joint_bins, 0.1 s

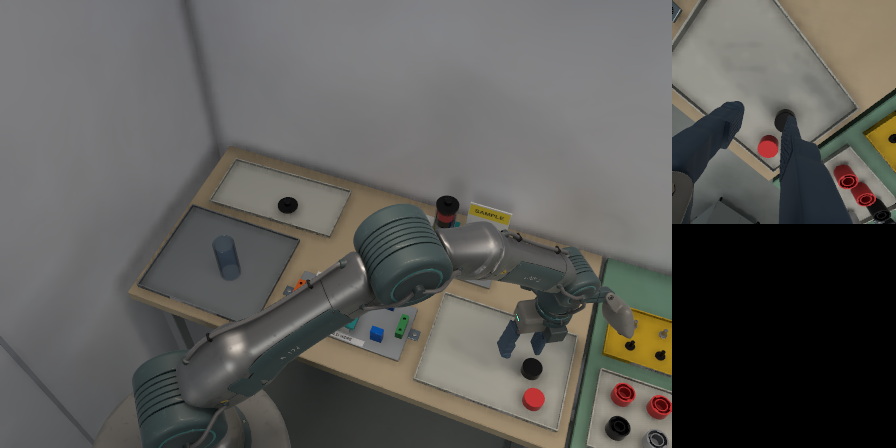R joints 38 51 79 1 51 101, 546 -400 88, -1 2 -100, 66 -75 -2, 50. Torso joints 249. Base. Camera -148 -421 1261, 50 35 -79, 55 -84 -2

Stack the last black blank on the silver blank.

130 134 121 128 129 126 140 128 128 128 128
